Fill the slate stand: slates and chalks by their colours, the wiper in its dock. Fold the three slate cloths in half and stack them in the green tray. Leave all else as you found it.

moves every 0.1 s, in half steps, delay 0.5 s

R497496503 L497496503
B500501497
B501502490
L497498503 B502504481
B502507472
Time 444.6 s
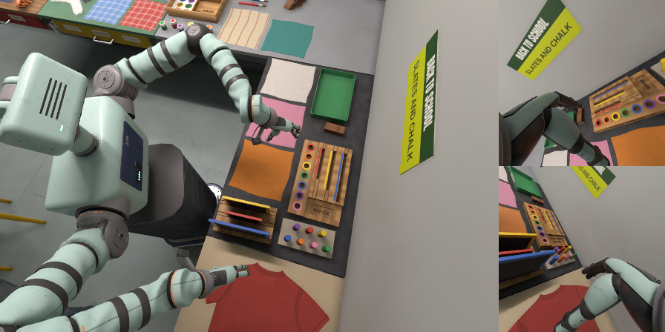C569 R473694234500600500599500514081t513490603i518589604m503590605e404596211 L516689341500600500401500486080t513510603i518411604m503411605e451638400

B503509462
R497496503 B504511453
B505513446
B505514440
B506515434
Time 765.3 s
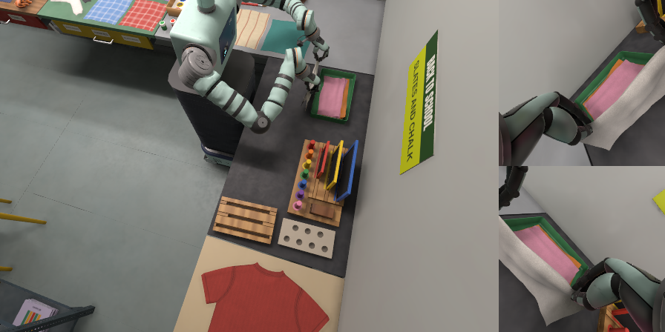C569 R555732424500600499596500471000t513533603i519544605m504545604e495710369 L568732470500600500404500529000t513466603i518455604m504454603e529709547

hold
hold
hold
hold
hold
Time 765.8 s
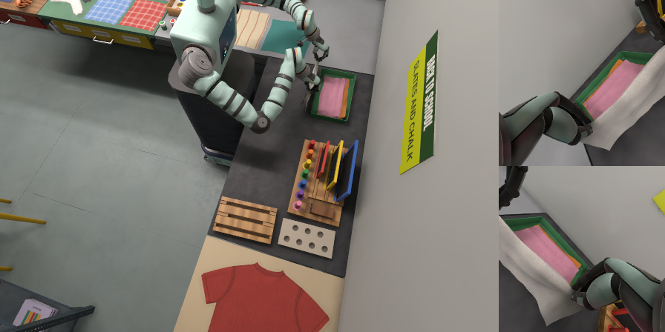C569 R555732424500600499596500471000t513533603i519544605m504545604e495710369 L568732470500600500404500529000t513466603i518455604m504454603e529709547

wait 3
R507498496500498500500 L509500495
R518500493 L519502492500498500500
R523504491 L526502491
R528506489 L529504491
R529504491503500500500 L531506490
R529504491 L531506490
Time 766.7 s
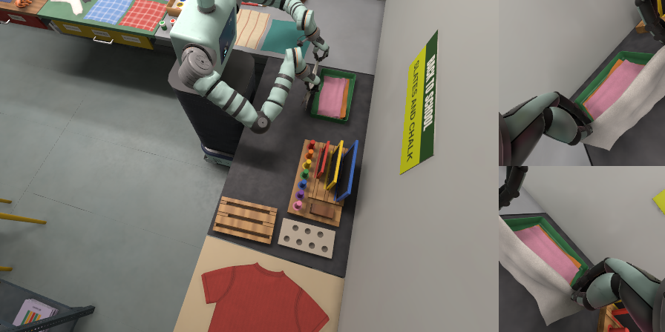C569 R555732424500600499596500472000t513533603i519544605m504545604e495709369 L569732470500600500404500529000t513466603i518455604m504454603e529710546

R528506489 L529506491
R526508491 L529508491
R528508492 L528508489
R528510492 L528510489
R526512491 L528512492
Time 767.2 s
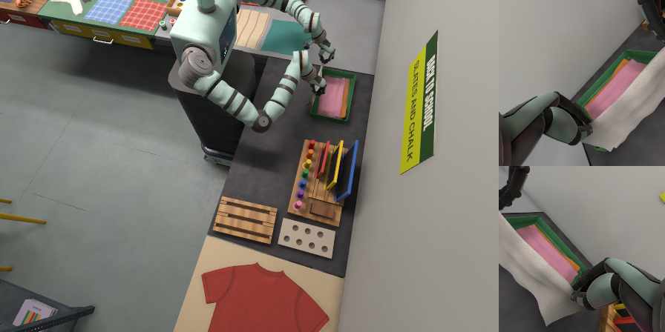C569 R563734421499600500596501472000t513533603i519544605m504545604e497708370 L577734467500600500404500528000t513466603i518455604m504454603e531710542

R526512491 L528514492
R525512492 L526516491
R523516491 L523516491
R523518491 L523516493
R522516492 L523518493
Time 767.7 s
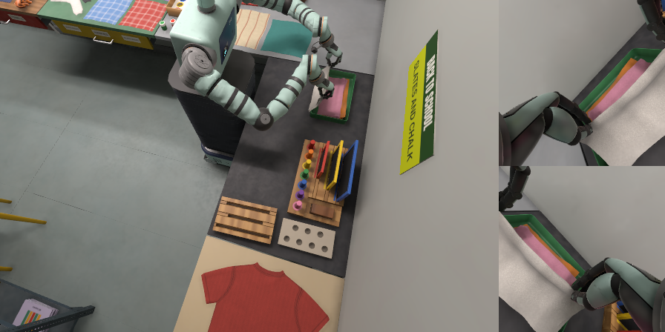C569 R571737419499600500596501472000t513533603i519544605m504545604e498706372 L586738465500600500404500528000t513466603i518455604m504454603e533710537

R522516495 L525520492
R523518493 L525520492
R522518492 L522518492
R520518493 L520518493
R519518492 L519518494
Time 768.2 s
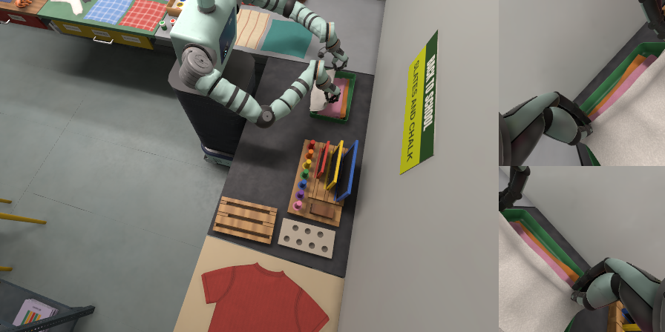C569 R579743417499600500596501472000t513533603i519544605m504545604e500706374 L594743463500600500404500528000t513466603i518455604m504454603e534710533

R518516493 L519516494
R517514496 L518514493
R519514494 L516514494
R518514493 L516514494
R515512495 L516512494
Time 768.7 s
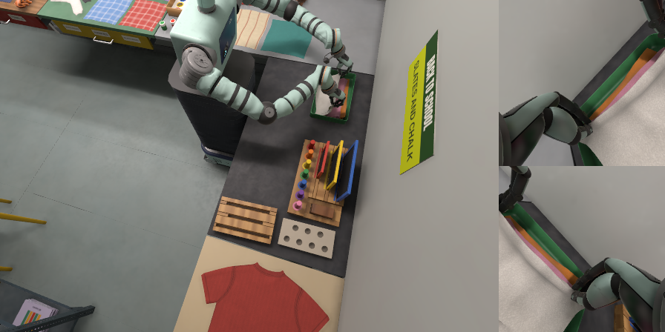C569 R586749415499600500596501472000t513533603i519544605m504545604e502705378 L601750460500600500404500528000t513466603i518455604m504454603e535711527

R513510494 L515510495
R510508494 L512510495
R503504497 L506504498
L499498498
hold
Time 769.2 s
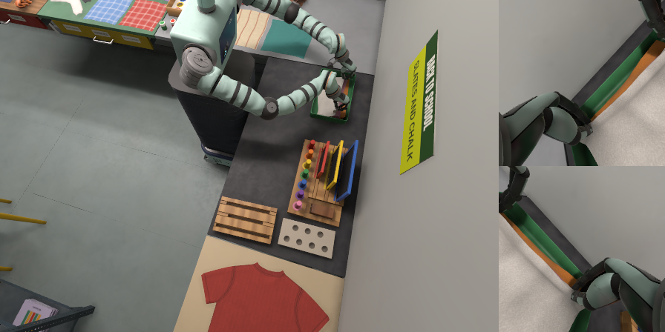C569 R592754413499600501596501472000t513534603i519544605m504545604e504704383 L606755459500600500404500528000t513466603i518455604m504454603e536710522

hold
hold
hold
hold
hold
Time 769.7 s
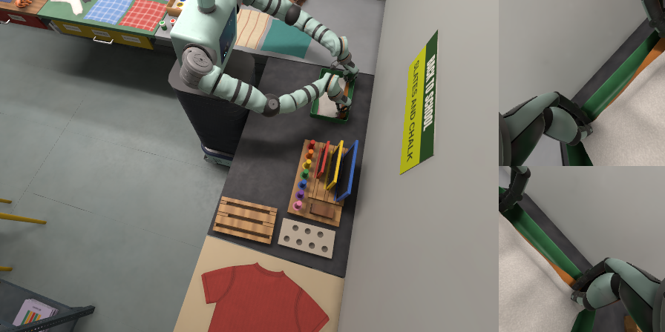C569 R594756412500600500596501472000t513534603i519544605m504545604e505703385 L609757458500600500404500528000t513466603i518455604m504454603e536710520

hold
L497498500
R497498500 L497502500
L494502500
R497498500 L494502500
R497498500499498498500 L494502500503500500500
L493500501
R496498498500500500500 L493498501500498500500
R494498500 L493498501
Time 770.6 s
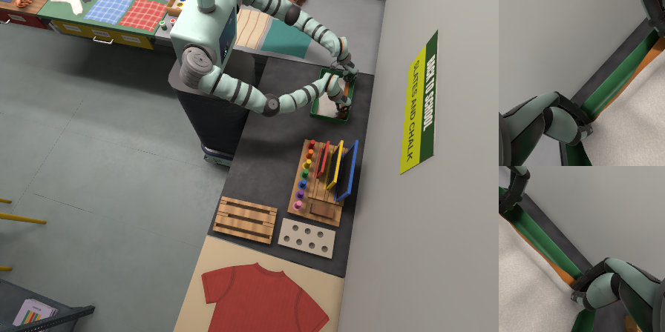C569 R594756412500600500596501472000t513534603i519544605m504545604e505703385 L609758458500600500404500528000t513466603i518455604m504454603e536711520

R496498501 L493498501500498500500
R497498500 L491498502
R497498500 L491496502500498500500
R497498500500498500500 L493496501
R496498498 L493498501500498500500
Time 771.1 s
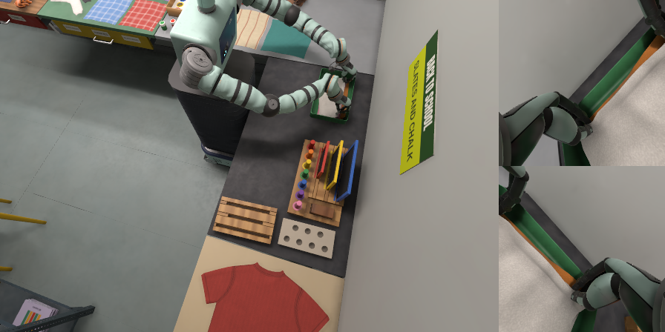C569 R594757412500600500596500473000t513534603i519544605m504545604e505704385 L607759458500600500404500527000t513466603i518455604m504454603e535711521

R496498498 L493498501
L493498501500498500500
hold
L497496500
hold
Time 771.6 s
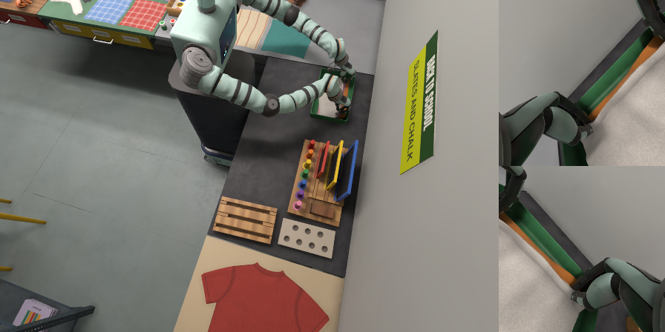C569 R594757413500600500597500474000t513534603i519544605m504545604e505704385 L606759459500600500403500525000t513466603i518455604m504454603e535712521

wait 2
L500496497
L503494497500502500500
R499496498499502498500 L504494499500504497500
L506494498
L506494498500502500500
R499496498500502500500 L504494499500502500500
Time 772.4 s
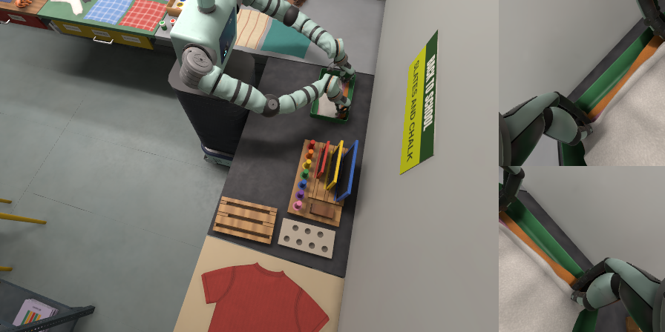C569 R594757413500600500596500474000t513534603i519544605m504545604e505704385 L606759459499600500403499524000t513466603i518455604m504454603e535712521

L503492497500502500500
L503494497500502500500
L502496499
hold
hold
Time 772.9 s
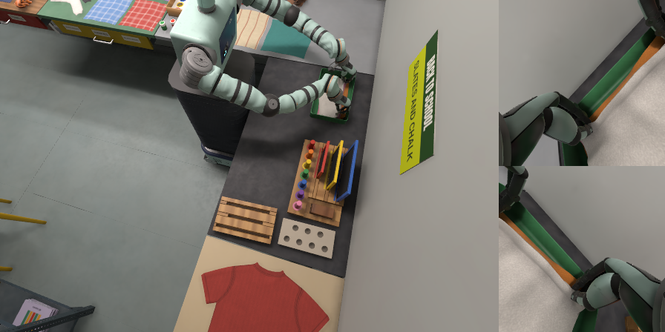C569 R594757412500600499596500473000t513534603i519544605m504545604e505704385 L608759458500600500404500527000t513466603i518455604m504454603e535711520

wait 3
L497494503
hold
R497496500 L497496500
hold
hold
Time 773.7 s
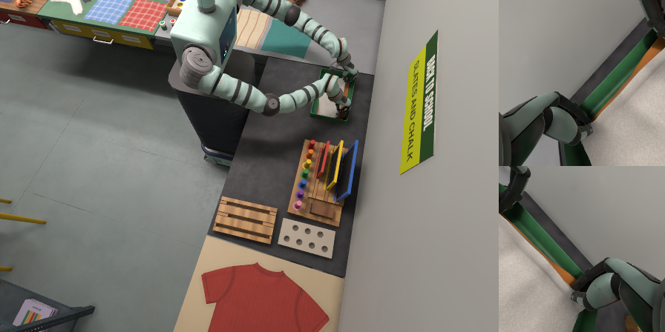C569 R594757412500600499596500472000t513534603i519544605m504545604e505704385 L609758458500600500404500528000t513466603i518455604m504454603e536711520

hold
R497496500502500499500t501509497i498493497 L497496500500502500500t500493498i499506498
Rt501503499i499498499m500501501 Lt500499499i499501499m500498501
Rt500497501i499504500m500504501 Lt499504502i500496501m500496502
R499496498501500502500t500496501i500505500m500505501 L499496498t500507502i500494501m500495502
R500496497t500493501i500507500m500506501 Lt500507502i500493501
Rt500496500i500504500m500503500 L500496500i500496500
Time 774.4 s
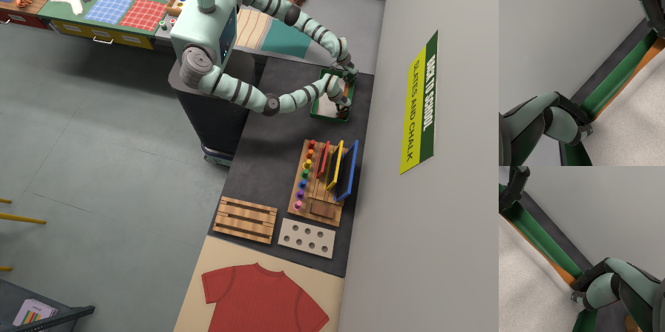C569 R594757412500600500596499472000t513533603i518544605m504545604e505704385 L609758458500600500404500528000t513466603i518455605m504454603e536711520

R499496498t500496500i500503500m500503500 Lt500503500i500498500m500498500
R502494499i500502500m500502500 L499494498i500499500
Rt500497500i500502500m500503500 Lt500502500i500498500m500498500
R499496498 L500496500
Ri500501500 Lt500501500
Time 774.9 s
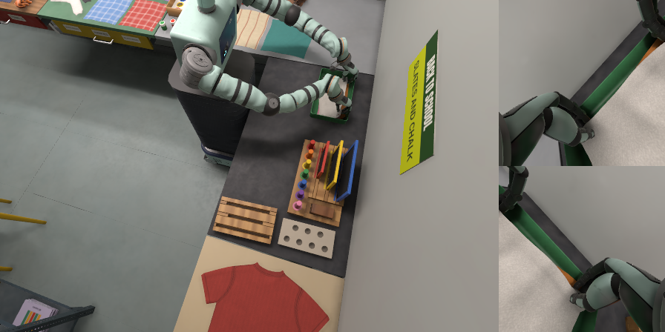C569 R595757412500600501596500472010t512528604i518551605m504551605e505703386 L609758458500600500404500528011t513473605i518448605m504449605e536710520

hold
R497496500
hold
hold
R499492498 L499490498
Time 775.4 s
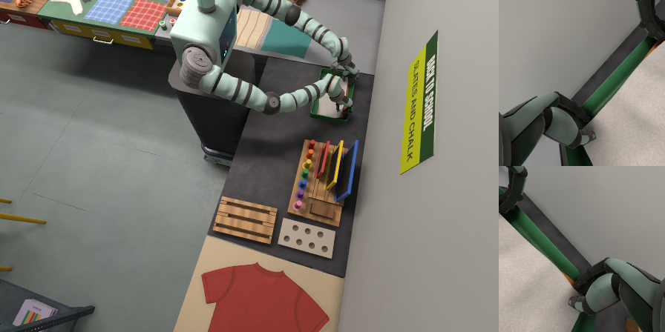C569 R596757412500600501596500472016t512525604i518553605m504554605e506703386 L610758458500600500404500528016t513475605i518446605m504447605e536710519

R500486497 L502486499
R503484497499500498500 L502484499499500498500
R503484497t500499500i500502500m500501500 L502484499t500501500i500499500m500498500
R499480498 L500478500
R494474500t500497500i500503500m500503500 L494472500t500502500i500498500
R487470503t501495500i500505500m500505500 L484466503t500505500i500495500m500495500
R478464505t501497500i500503500m500503500e497494479 L478462505t500502500i500498500m500498500
R474462506t500493500i500507500m500507500 L477460507t500507500i500494500m500494500
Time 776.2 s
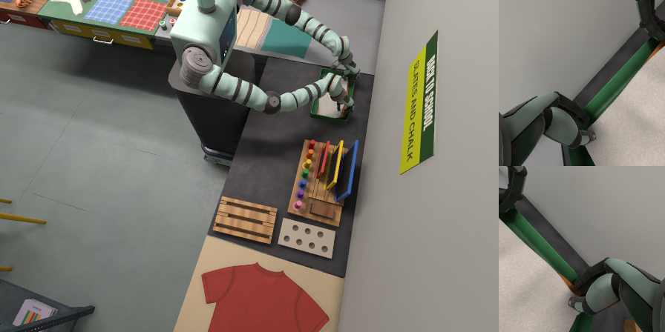C569 R597755411500600500596500472016t512525604i518553605m504554605e506701387 L610756458501600500404501528016t513475605i518446605m504447605e537709519

R474464506t500497500i500502500m500502500 L475460505t500502500i500499500m500499500
R480470504t500493500i500506500m500507500 L480468504t500507500i500493500m500494500
R486476502 L485476505t500506500i500494500m500494500
R491486502i500504500m500504500 L491486502
hold
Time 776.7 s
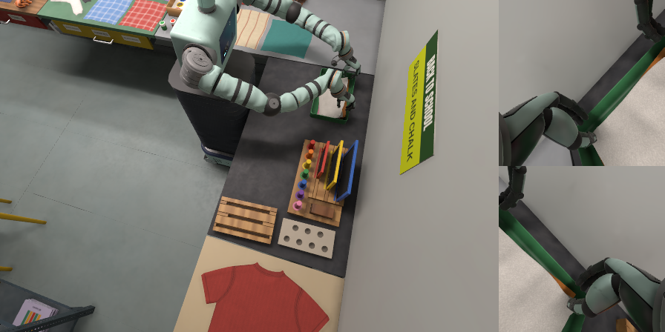C569 R594747412501600500596499472025t513521604i518559605m503558605e505700381 L608748459501600500404501528024t512479605i518442605m504442605e537708524

hold
hold
R486494499t500498500i500501500m500501500 L487492503t500501500i500499500m500499500e502494506
R474488501t500497500i500503500m500503500 L478488508
R460484500t500496500i500504500m500504500 L466484516t500504500i500496500m500496500
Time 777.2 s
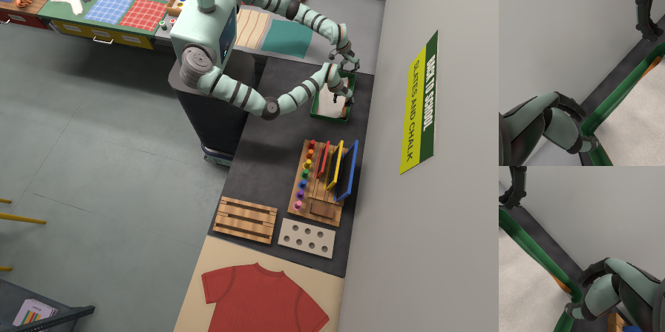C569 R591742413501600500596499472039t513514604i518565605m503566605e505700379 L604742460501600500404501528039t512486605i518435605m504435605e537708526

R450480500t500498500i500502500m500502500 L456480519t500502500i500498500m500498500
R442478502t500494500i500505500m500505500 L450478522501498502500t500507500i500494500m500494500
R439478502t500498500i500502500m500502500 L447478524t500502500i500498500m500498500
R438478501t500493500i500507500m500507500e483508470 L444478524t501507500i500493500m500493500
R438480501500502503500t500498500i500502500m500502500 L444476524t501503500i500497500m500497500
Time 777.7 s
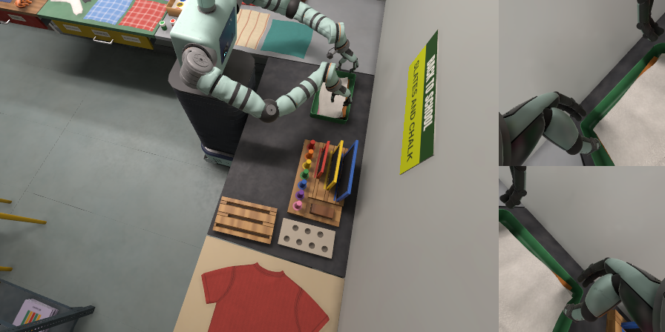C569 R586740413501600500596499472045t513511604i518568605m503568605e502702375 L600740462501600500404501528042t512488605i518433605m504433605e536707530

R440482501t500493500i500507500m500507500 L445480525t500508500i500492500m500493500
R440484501t500498500i500502500m500502500 L447484524t500503500i500497500m500497500
R440486501t500493500i500507500m500507500 L447486521t500507500i500493500m500493500
R443490501t500498500i500502500m500502500 L449488520t500504500i500497500m500496500
R445492500t500493500i500507500m500507500 L450492522t500506500i500494500m500494500
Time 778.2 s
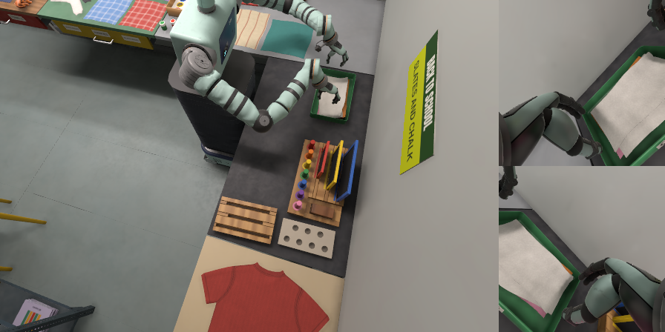C569 R570735414501600500596499472057t512505604i518574605m503574605e496706367 L586735468501600500404501528056t513495605i518426606m504426605e532709541

R445494500t500497500i500502500m500502500 L450492522
R446492501t500493500i500506500m500507500 L450492519t500505499i500495499m500495499
R446494501t500497500i500502500m500503500 L452492520
R446494501t501495499i500505499m500506500 L452492520t500504499i500496499m500495500
R449494502t501498500i500502500m500503500 L455494518i500498500m500498501
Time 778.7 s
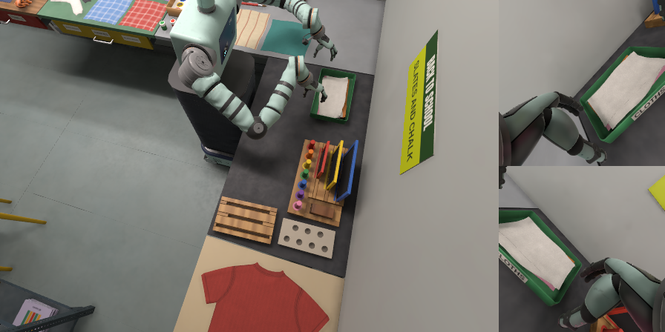C569 R554732414501600500596499471069t512499604i518581606m503580605e491709361 L572732475501600500404501528072t513503605i518418606m504419606e527708550

R460494500t500497499i500503499m500504500 L465494514t500503499i500498499m500497500
R473496499t500498499 L477494509i500499500
R484496500 L488496505
L496498501
hold
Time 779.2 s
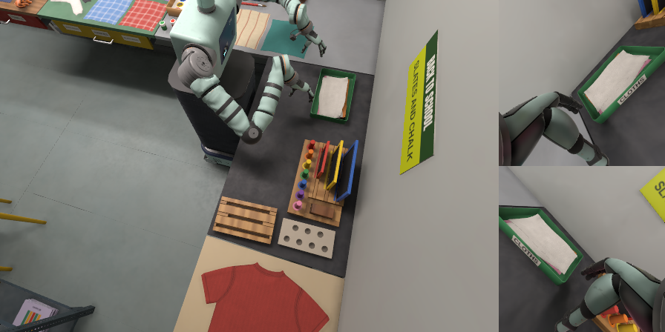C569 R540731415501600500596499471081t513492604i518587605m503587605e486711358 L559731480501600500404501528080t512509604i518412604m504412605e523707558

hold
hold
hold
hold
hold
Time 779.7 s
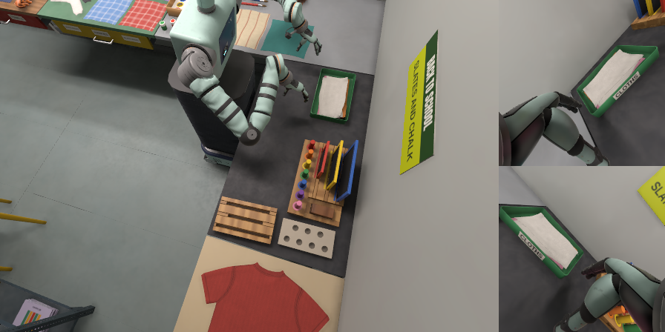C569 R536731415500600500596500471081t513490603i518587605m503590605e485711357 L556731482500600500404500528080t512511603i518411604m504411605e522706559

hold
hold
hold
hold
hold
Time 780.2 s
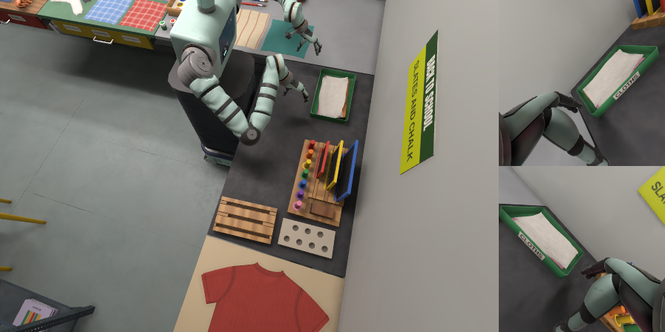C569 R536731415500600500596500471081t513490603i518587605m503590605e485711357 L556731482500600500404500528080t512510603i518411604m504411605e522706559

hold
hold
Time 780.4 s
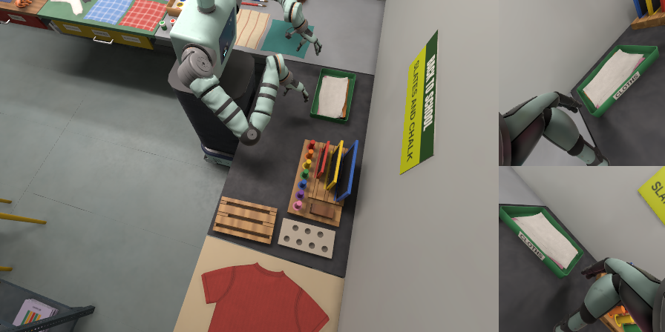C569 R536731415500600500596500471081t513490603i518587605m503590605e485711357 L556731482500600500404500528080t512510603i518411604m504411605e522706559

hold
hold
hold
hold
hold
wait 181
done
